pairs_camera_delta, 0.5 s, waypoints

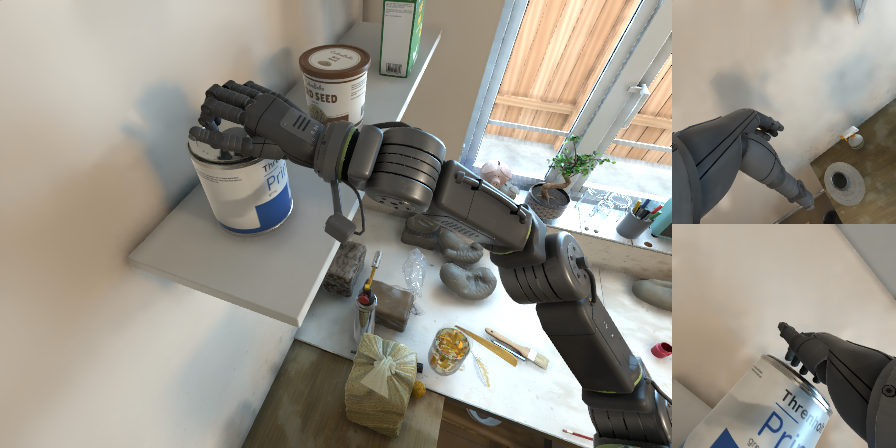R -124 -86 392, -79 12 60, -52 -66 -55, 0, tips 54 81 67, 19 67 88, 4 71 93, -11 66 89, -26 58 76. L -85 360 260, 3 67 74, 93 25 -26, 81, tips 13 10 103, 18 -89 104, 3 -90 105, -11 -90 102, -24 -88 86. Camera 2019, -3 -67 -74

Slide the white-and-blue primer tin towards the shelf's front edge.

R: position x=-7 y=+12 z=+17 rotation rx=+0.3 ry=-0.3 rz=+0.2 thumb thumb_x=+0 thumb_y=+0 thumb_z=+0 index index_x=+0 index_y=+0 index_z=+0 middle middle_x=+0 middle_y=+0 middle_z=+0 ring ring_x=+0 ring_y=+0 ring_z=+0 | L: position x=+1 y=+0 z=+0 rotation rx=+0.0 ry=-0.1 rz=+0.0
